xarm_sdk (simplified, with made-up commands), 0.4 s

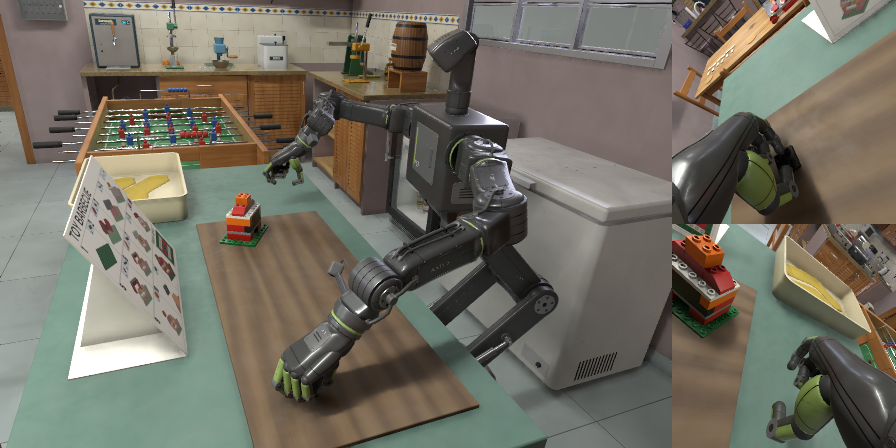R 487 -124 86, 0 -1 -100, 98 -19 1, 28, tips 16 17 107, 16 77 107, 6 44 74, -10 40 66, -21 39 60. L 524 648 11, 0 -1 -100, -97 -24 0, 7, tips 18 -31 106, 18 -63 107, 6 -43 72, -10 -40 63, -21 -39 57. Base. Camera 606 1222 581, -19 -89 -42, -98 19 4
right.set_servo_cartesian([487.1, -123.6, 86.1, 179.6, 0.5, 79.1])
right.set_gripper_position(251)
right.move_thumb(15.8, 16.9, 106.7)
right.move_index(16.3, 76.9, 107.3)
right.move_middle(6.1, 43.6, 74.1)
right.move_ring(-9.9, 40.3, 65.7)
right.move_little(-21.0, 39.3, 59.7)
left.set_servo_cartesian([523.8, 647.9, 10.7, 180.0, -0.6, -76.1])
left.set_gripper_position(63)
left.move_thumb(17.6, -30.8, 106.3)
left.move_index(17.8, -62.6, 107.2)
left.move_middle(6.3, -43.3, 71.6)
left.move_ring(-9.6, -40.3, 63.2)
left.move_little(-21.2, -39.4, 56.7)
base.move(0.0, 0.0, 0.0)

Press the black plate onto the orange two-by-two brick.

right.set_servo_cartesian([487.0, -123.5, 86.2, 179.7, 0.4, 79.1])
right.move_thumb(15.7, 17.0, 106.6)
right.move_index(16.1, 77.6, 107.1)
right.move_middle(6.1, 43.7, 73.5)
right.move_ring(-9.9, 40.2, 65.3)
right.move_little(-20.7, 39.4, 59.8)
left.set_servo_cartesian([524.7, 641.5, 41.3, 180.5, -0.5, -76.4])
left.set_gripper_position(0)
left.move_thumb(17.7, -35.3, 104.4)
left.move_index(18.5, -57.5, 105.4)
left.move_middle(6.3, -43.3, 66.7)
left.move_ring(-9.6, -40.4, 58.6)
left.move_little(-20.8, -39.9, 53.6)
base.move(-0.1, 0.1, 0.0)
